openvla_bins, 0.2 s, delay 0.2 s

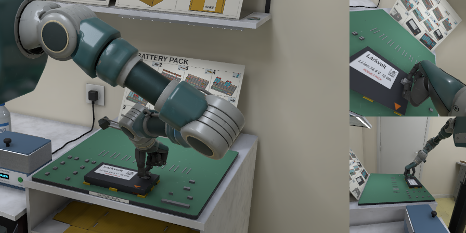R -79 163 1392, -5 94 34, 35 -30 89, 3, tips 18 34 106, 18 58 108, 6 45 63, -10 42 56, -22 41 51. Base. Camera 677, 4 -94 -34

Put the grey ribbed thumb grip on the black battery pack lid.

127 132 131 128 131 135 0 128 128 128 128 128 128 128 128 128 128 128 128 128 128 128 128 128 128
